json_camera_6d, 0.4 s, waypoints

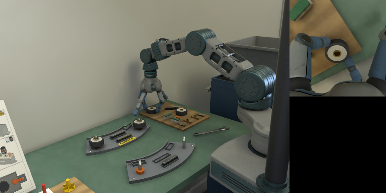R 34 56 1474, 4 94 34, -79 -18 59, 52, tips 0 -35 158, 124 0 138, 0 35 158, -124 0 138. Camera 582, -4 -94 -34
{"arm": {"position": [0.034, 0.056, 1.474], "rotation": [-0.613, 0.292, -0.734, -0.789, -0.182, 0.587], "gripper": 0.052, "thumb": [0.000, -0.035, 0.158], "index": [0.124, 0.000, 0.138], "middle": [0.000, 0.035, 0.158], "ring": [-0.124, 0.000, 0.138]}}

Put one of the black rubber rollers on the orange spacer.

{"arm": {"position": [0.034, 0.056, 1.474], "rotation": [-0.613, 0.292, -0.734, -0.789, -0.182, 0.587], "gripper": 0.034, "thumb": [0.000, -0.019, 0.151], "index": [0.116, 0.000, 0.145], "middle": [0.000, 0.009, 0.147], "ring": [-0.116, 0.000, 0.145]}}
